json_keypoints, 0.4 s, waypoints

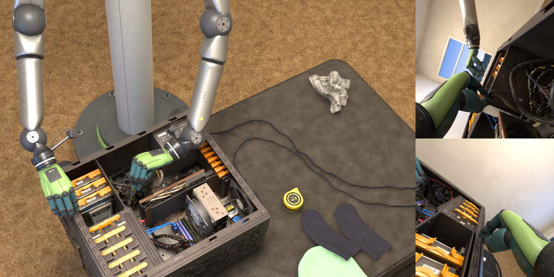R 704 -129 678, 37 24 -90, 78 44 44, 0, tips 11 46 120, 22 48 125, 3 54 126, -13 51 122, -27 53 110. L 613 40 649, 59 -37 -72, -8 86 -50, 0, tips 15 -39 125, 17 -53 125, 7 -43 70, -10 -40 63, -21 -39 56. Camera 1533 134 2211, -57 6 -82, 3 100 5
{"right": {"points": [658.9, -157.7, 785.8, 696.0, -133.2, 673.9, 711.6, -124.4, 682.8], "thumb": [11.0, 46.2, 120.4], "index": [22.3, 48.5, 125.1], "middle": [3.5, 54.0, 126.3], "ring": [-12.5, 50.7, 121.5], "little": [-27.2, 53.3, 109.5]}, "left": {"points": [541.9, 84.4, 735.2, 612.4, 49.0, 644.1, 614.0, 31.8, 654.2], "thumb": [15.3, -39.0, 124.7], "index": [16.7, -52.5, 124.9], "middle": [6.5, -43.5, 69.7], "ring": [-9.8, -39.8, 62.5], "little": [-20.9, -39.1, 56.5]}}

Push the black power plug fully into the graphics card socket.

{"right": {"points": [658.8, -157.9, 785.8, 695.9, -133.4, 673.9, 711.5, -124.6, 682.8], "thumb": [11.1, 46.0, 120.8], "index": [22.9, 47.4, 125.1], "middle": [4.0, 51.4, 125.0], "little": [-27.1, 53.4, 109.5]}, "left": {"points": [542.3, 84.2, 735.8, 612.1, 56.6, 640.1, 615.1, 23.7, 659.5], "thumb": [14.8, -23.4, 124.0], "index": [15.0, -71.4, 125.4], "middle": [6.5, -43.5, 74.7], "ring": [-9.7, -39.8, 65.5], "little": [-20.8, -39.1, 59.3]}}
